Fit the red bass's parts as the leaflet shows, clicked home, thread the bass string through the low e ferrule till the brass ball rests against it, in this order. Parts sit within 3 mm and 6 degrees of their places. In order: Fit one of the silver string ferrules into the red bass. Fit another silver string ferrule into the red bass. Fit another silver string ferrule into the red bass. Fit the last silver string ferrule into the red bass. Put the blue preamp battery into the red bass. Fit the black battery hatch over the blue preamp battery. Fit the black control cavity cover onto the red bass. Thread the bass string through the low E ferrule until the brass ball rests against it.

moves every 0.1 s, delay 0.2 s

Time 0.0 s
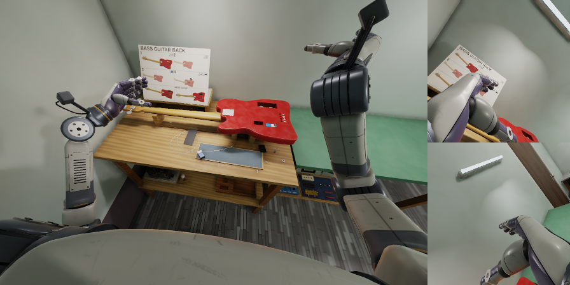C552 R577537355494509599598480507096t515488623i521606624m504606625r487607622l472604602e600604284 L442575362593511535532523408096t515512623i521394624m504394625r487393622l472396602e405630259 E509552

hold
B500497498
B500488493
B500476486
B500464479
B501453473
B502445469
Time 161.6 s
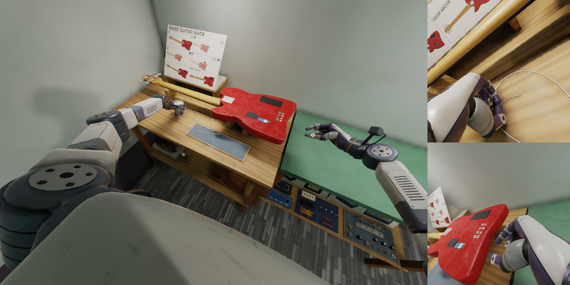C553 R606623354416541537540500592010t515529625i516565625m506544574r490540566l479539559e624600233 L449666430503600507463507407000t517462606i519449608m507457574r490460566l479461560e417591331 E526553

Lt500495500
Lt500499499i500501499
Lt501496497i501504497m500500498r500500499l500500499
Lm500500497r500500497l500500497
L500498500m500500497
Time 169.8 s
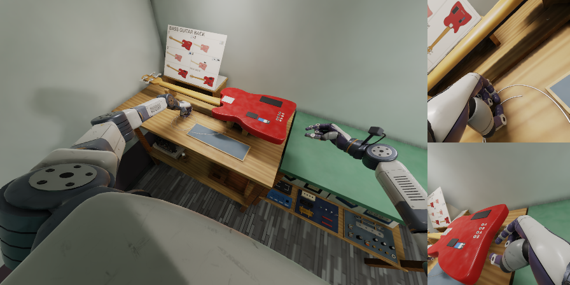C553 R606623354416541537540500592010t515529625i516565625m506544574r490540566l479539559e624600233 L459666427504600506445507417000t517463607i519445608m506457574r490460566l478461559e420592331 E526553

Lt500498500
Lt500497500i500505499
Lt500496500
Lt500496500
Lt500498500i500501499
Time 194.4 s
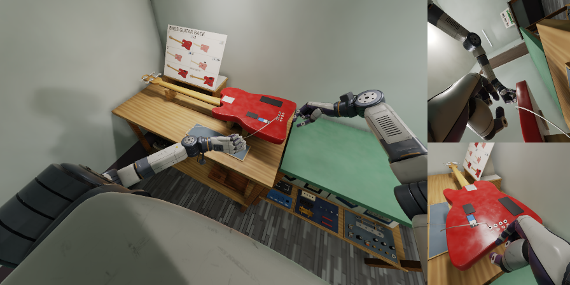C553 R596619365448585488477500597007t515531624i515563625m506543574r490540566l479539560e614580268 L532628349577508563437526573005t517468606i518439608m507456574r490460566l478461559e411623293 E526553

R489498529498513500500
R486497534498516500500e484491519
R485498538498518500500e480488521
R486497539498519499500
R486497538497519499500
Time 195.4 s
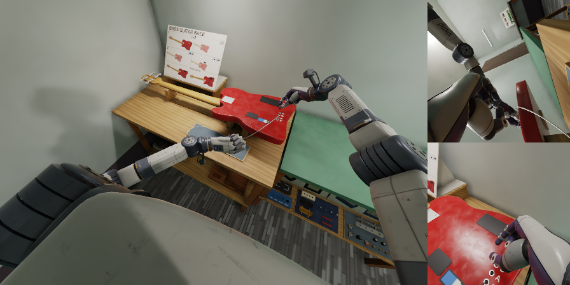C553 R585618396447584508526507596007t515531624i515563625m506543574r490540566l479539560e590570288 L532628349577508563437526573005t517468606i518439608m507456574r490460566l478461559e412623293 E526553

R500500501500501500500
R500500500
hold
hold
R499500498500497498500
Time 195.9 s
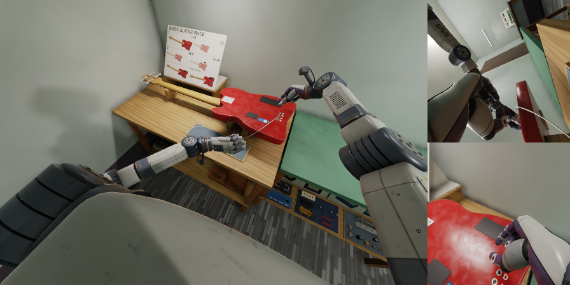C553 R584618398447585509529507595007t515531624i515563625m506543574r490540566l479539560e587569289 L532628349577508563437526573005t517468606i518439608m507456574r490460566l478461559e411623293 E526553

R498500495501494495500
R497499491502490492500
R496500488502487490500
R495500487502486489500
R494500487502486488500
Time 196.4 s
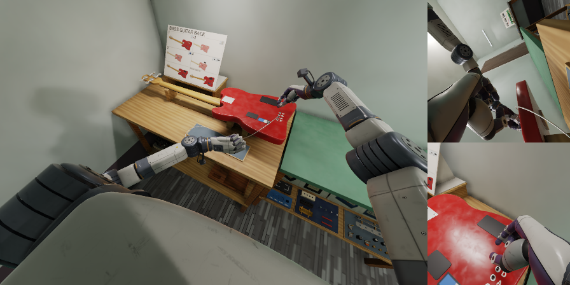C553 R583618394455589505517503598007t515531624i515563625m506543574r490540566l479539560e593571286 L532628349577508563437526573005t517468606i518439608m507456574r490460566l478461559e411623293 E526553

R494499487502485488500
R494499486502485488500
R495499486502485489500
R495500486502485489500
R495500487502485489500e511495493
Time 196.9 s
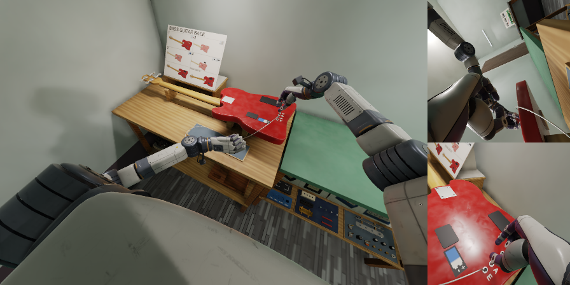C553 R581618387474597499492498600007t515531624i515563625m506543574r490540566l479539560e600571282 L532628349577508563437526573005t517468606i518439608m507456574r490460566l478461559e411623293 E526553

R494500487502485488500
R494500486502486488500
R494501487502487489500
R496504489502489491500
R497508492501491494500
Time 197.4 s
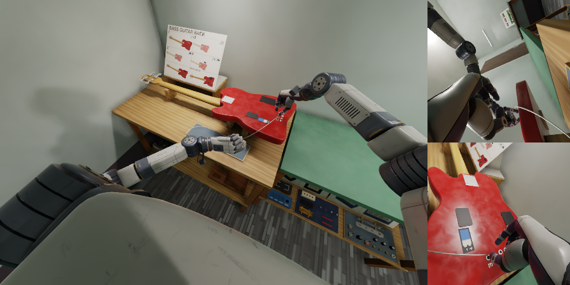C553 R579618381494600499468499595007t515531624i515563625m506543574r490540566l479539560e606569278 L532628349577508563437526573005t517468606i518439608m507456574r490460566l478461559e411623293 E526553

R499512496
R499513499
R499509500500500500500
hold
R500500500
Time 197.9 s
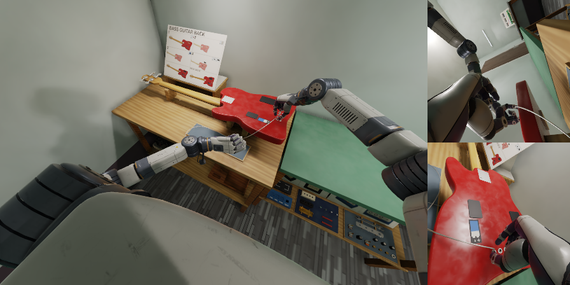C553 R578623379500600500461500592007t515531624i515563625m506543574r490540566l479539560e606572277 L532628349577508563437526573005t517468606i518439608m507456574r490460566l478461559e411623293 E526553

Rt500505500i500497500
hold
Rt500505500i501496500
Rt500504500i501496500
Rt500504500
Rt500504500i500496500
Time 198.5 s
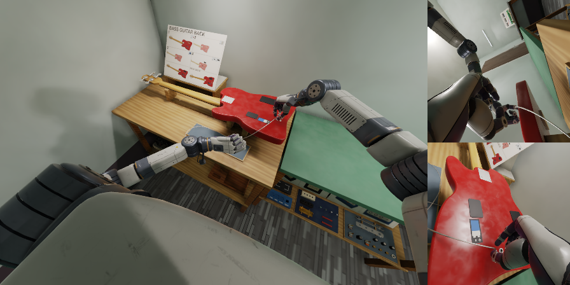C553 R578623379500600500461500592000t515536624i516559625m506543574r490540566l479539560e606572277 L532628349577508563437526573005t517468606i518439608m507456574r490460566l478461559e411623293 E526553

Rt500504500i500496500
Rt500504500i500496500
Rt500505500i501496500
Rt500506500i501495500
Rt500507499i501494499
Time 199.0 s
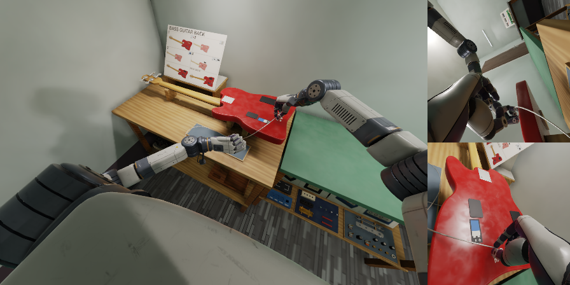C553 R578623379500600500461500592000t515540625i516555626m506543574r490540566l479539560e606572277 L532628349577508563437526573005t517468606i518439608m507456574r490460566l478461559e411623293 E526553

Ri501493498
Rt500506498r500500499
Rt500510497i501490497m500500497r500500497l500500498
Rl501500497
Rm500500497r500500497
Rt500509497m500500497r500500497l501501497
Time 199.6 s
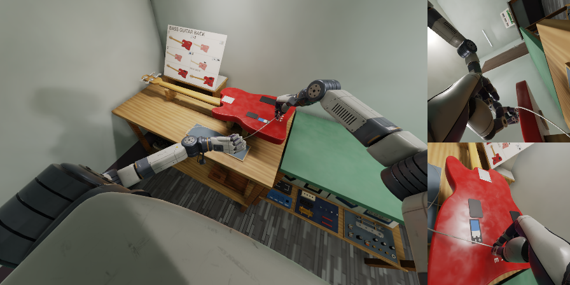C553 R578623379500600500461500592000t516542625i516552626m506543572r490540564l479539558e606572277 L532628349577508563437526573005t517468606i518439608m507456574r490460566l478461559e411623293 E526553

Rm500500497r500500497
Rm500500497r500500497l500500498
R502499501m500500497r500500497l500500498
R503498502m500500497r500501498
R505497503l500501498
R505498504m500501498r499501499
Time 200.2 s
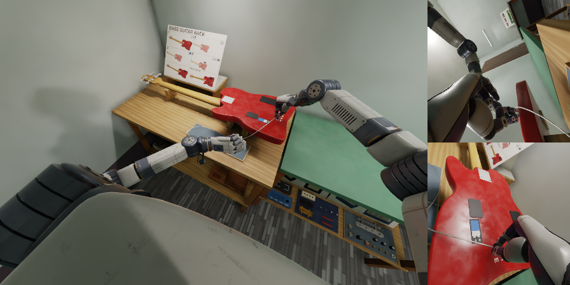C553 R579623379500600500461500592000t516542625i516552626m506543567r490540559l479540554e606572278 L532628349577508563437526573005t517468606i518439608m507456574r490460566l478461559e411623293 E526553

R506499504r499501499l500501499
R504501503
R503502502r500501499
R501504501
R500505500
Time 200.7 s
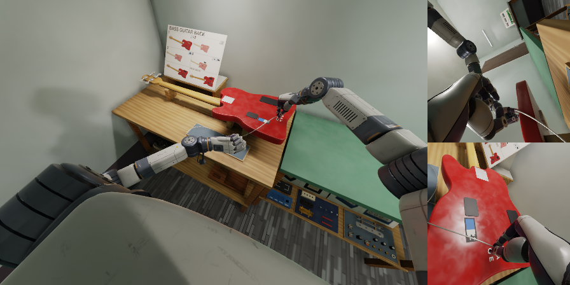C553 R581622381500600500461500592000t516542625i516552626m506544565r490542558l478541552e605571279 L532628349577508563437526573005t517468606i518439608m507456574r490460566l478461559e411623293 E526553

R500505499
hold
hold
hold
R500502501
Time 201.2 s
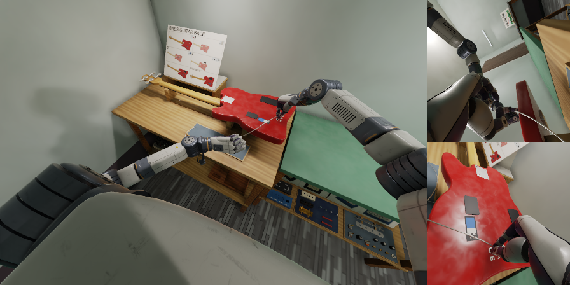C553 R581624381500600500461500592000t516542625i516552626m506544565r490542557l478541552e605572279 L532628349577508563437526573005t517468606i518439608m507456574r490460566l478461559e411623293 E526553

R500504501
R500505500
R500505500
R500504500
R500504500
hold
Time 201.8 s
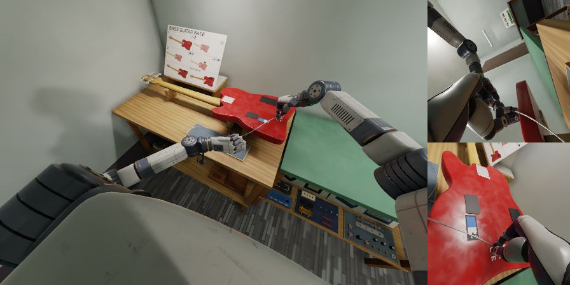C553 R581625381500600500461500592000t516542625i516552626m506544565r490542557l478541552e604573279 L532628349577508563437526573005t517468606i518439608m507456574r490460566l478461559e411623293 E526553

hold
hold
Rt500508497i501493497m500500501r500500501
Rt500500498i500499499m500499504r500498503l500500502
Rt499492499i499507500m500500506r500498506l500499503
Rt499489500i499509500m500500506r500499504l501498506
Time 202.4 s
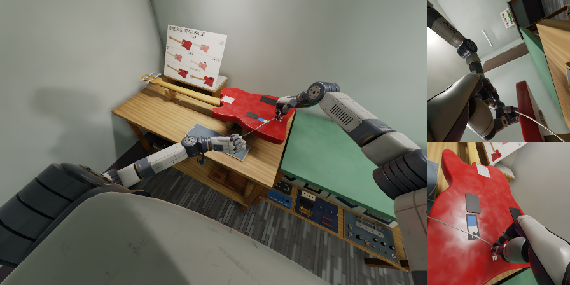C553 R581626381500600500461500592000t516542625i516553626m506544566r490541559l478541553e604573279 L532628349577508563437526573005t517468606i518439608m507456574r490460566l478461559e411623293 E526553

Rt500490500i499509500m500501504r500500503
Rt500495500i499505500m500500502r500500502l500499504
Rm500500502r500500502l500500502
Rt500501500r500500502
R500497500m500499501
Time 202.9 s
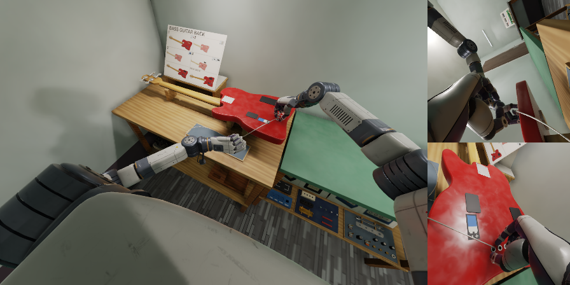C553 R581626381500600500461500592007t515531624i515562626m506544573r490540565l479539559e604573279 L532628349577508563437526573005t517468606i518439608m507456574r490460566l478461559e411623293 E526553

R500491500m500499501r500500501
R500486500
R500485500
R500488500
hold
hold
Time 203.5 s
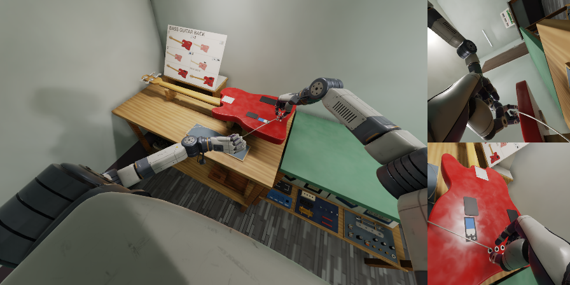C553 R581621381500600500461500592006t515532625i515562626m506543574r490540566l479539560e605571279 L532628349577508563437526573005t517468606i518439608m507456574r490460566l478461559e411623293 E526553

R500500500
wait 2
R498501499501499497500
R496502498503498494500
R493502496505497491500e508495495
R491503494506496489500
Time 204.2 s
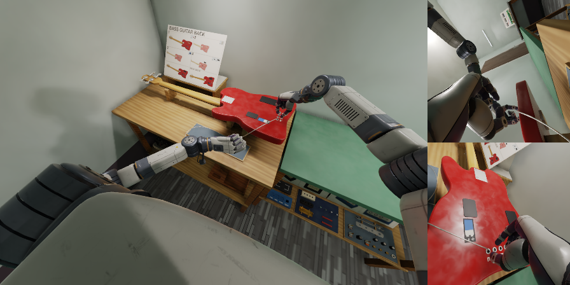C553 R581620380502600501460500592006t515532625i515562626m506543574r490540566l479539560e606571278 L532628349577508563437526573005t517468606i518439608m507456574r490460566l478461559e411623293 E526553

R490504494506496487500
R490504494506496486500
R491504495506496487500
R492505496505496490500
R495508497503497494500
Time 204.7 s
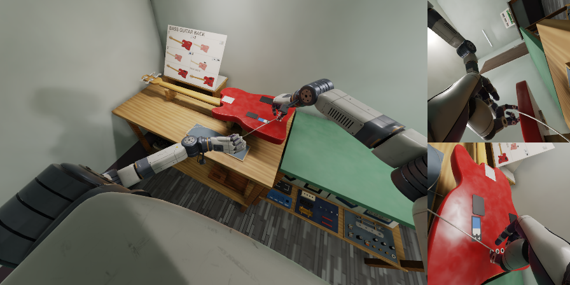C553 R577622378522597512454500589006t515532625i515562626m506543574r490540566l479539560e609568276 L532628349577508563437526573005t517468606i518439608m507456574r490460566l478461559e411623293 E526553

R498510498502499497500
hold
R500503500
hold
Rt500506500i501495500
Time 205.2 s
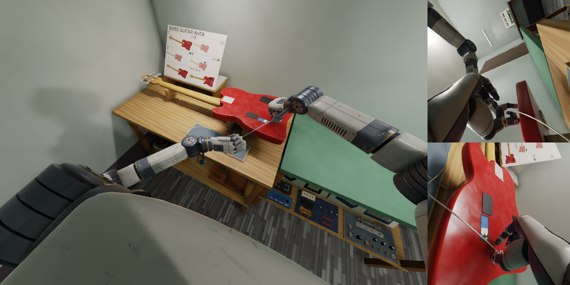C553 R576625377529594517451500587006t515532625i515562626m506543574r490540566l479539560e609570275 L532628349577508563437526573005t517468606i518439608m507456574r490460566l478461559e411623293 E526553

hold
Rt500506500i501494500
Rt500505500i500494500
Rt500505500i500494500
Rt500505500i501494499
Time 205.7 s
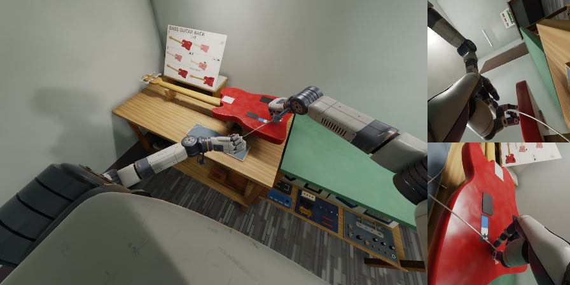C553 R576625377529594517451500587000t515538625i516556626m506543574r490540566l479539560e609570275 L532628349577508563437526573005t517468606i518439608m507456574r490460566l478461559e411623293 E526553

Rt500507499i501493498
Rt500507499
Rt500505499i500497499
Rt500508497i501492498m500500499r500500499l500500499
Rt501512495i502487495m500500497r500500497l501500497
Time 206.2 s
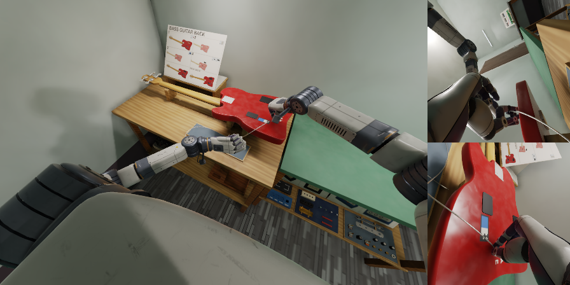C553 R576625377529594517451500587000t515542625i516553626m506543574r490540566l479539560e609570275 L532628349577508563437526573005t517468606i518439608m507456574r490460566l478461559e411623293 E526553

hold
Rm500500497r500500497l501501497
Ri502489496m500500497r500500497l501500497
Rm500500497l500500498
Rm500500497r500500497l500500498
Rm500500497l500500498
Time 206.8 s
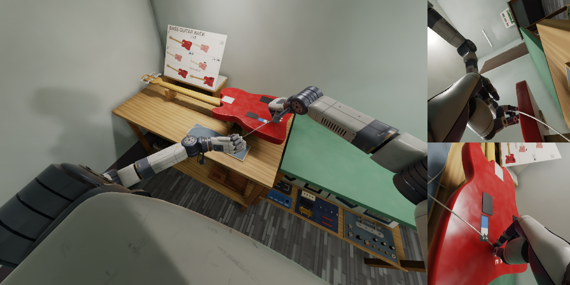C553 R576625377529594517451500587000t515542625i517552626m506544569r490540561l479539555e609570275 L532628349577508563437526573005t517468606i518439608m507456574r490460566l478461559e411623293 E526553

Rm500500497r500501497l500501498
Rm500500497l500501498
Rm500500497
R500500500499501501500m500501498r500501499l500501499
R501499501499502505500m500501498l500501499
R502498502498504509500m500501499r499501499
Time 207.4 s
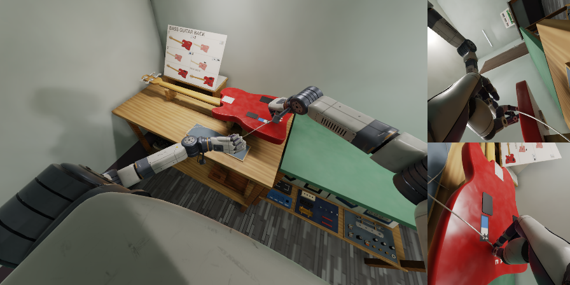C553 R576625377529594516452500588000t515542625i517551626m506544564r490541557l478541552e609570275 L532628349577508563437526573005t517468606i518439608m507456574r490460566l478461559e411623293 E526553

R504497502497506514500r499501499
R505497502497507516500
R506497502497508517500r500501499
R505498502496508518500
R505498503496508518500
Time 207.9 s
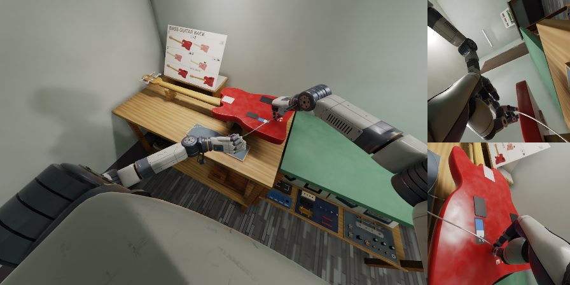C553 R577624378509599510461494592000t515542625i517551626m506545563r490542556l478542551e610572274 L532628349577508563437526573005t517468606i518439608m507456574r490460566l478461559e411623293 E526553

R505499503496508518500e500505498
R506499502497508517500
R507498502497508517500
R506499501497508517500
R505500502496508518500
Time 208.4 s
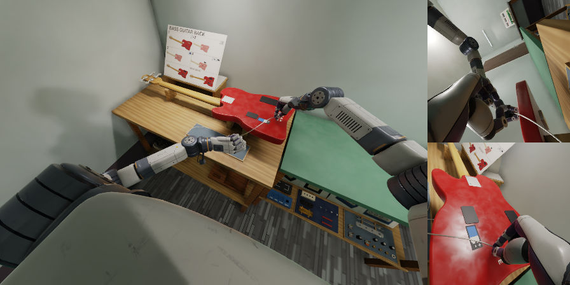C553 R578623379479598505477490597000t515542625i517551626m506545563r490543556l478542551e610576273 L532628349577508563437526573005t517468606i518439608m507456574r490460566l478461559e411623293 E526553

R506500502496508518500
R506501502497508517500
R506501501497508517500
R506502500496508518500
R506501501496508518500
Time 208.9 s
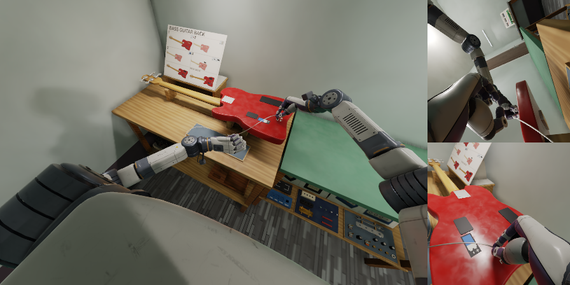C553 R580623380452587504493491599000t515542625i517552626m506545563r490543556l478542551e609581272 L532628349577508563437526573005t517468606i518439608m507456574r490460566l478461559e411623293 E526553

R505502501497508517500
R505502501497508517500
R505503500497507515500
R504503500497505513500
R503504500498503509500
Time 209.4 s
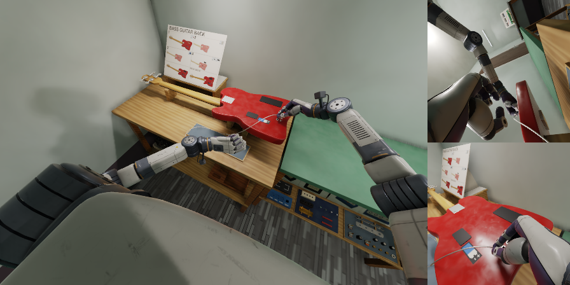C553 R582623380429570508508498600000t515542625i517551626m506545563r490543556l478542551e608586271 L532628349577508563437526573005t517468606i518439608m507456574r490460566l478461559e411623293 E526553

R501506501499502504500
R501507501500501501500
R502509500
R503509500
hold
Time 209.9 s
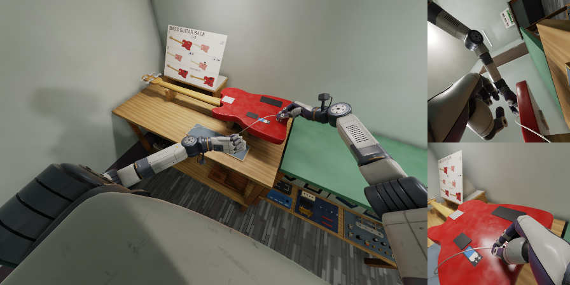C553 R582624381423564509512500599000t515542625i517551626m506545563r490543556l478542551e606589271 L532628349577507563437526573005t517468606i518439608m507456574r490460566l478461559e412623294 E526553

hold
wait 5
R501503499t501510497i501491497m500500501r500500501
R502501500t500502498i500499499m500499505r500499504l501498502
R508498499t500493500i499508500m500499509r500498508l501498506
R515495499t500491499i498512500m500501507r500499505l500499505
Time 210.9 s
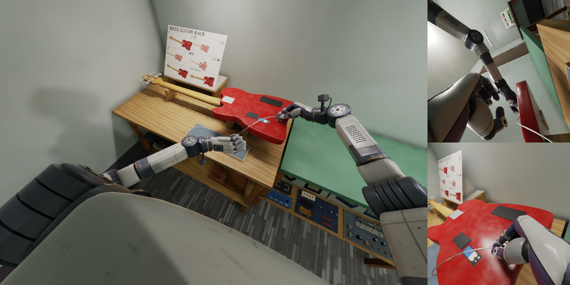C553 R582625381423564509512500599000t515542625i517551626m506545563r490543556l478541551e606589271 L532628349577508563437526573005t517468606i518439608m507456574r490460566l478461559e412623293 E526553

R519493498t500491500i498512499m500500506l500499503
R517492498t500495500i499507500m500500502r500500502l500500502
R511494498i500502500m500500502
Rm500499501r500500502l500500502
Ri500499500r500500502
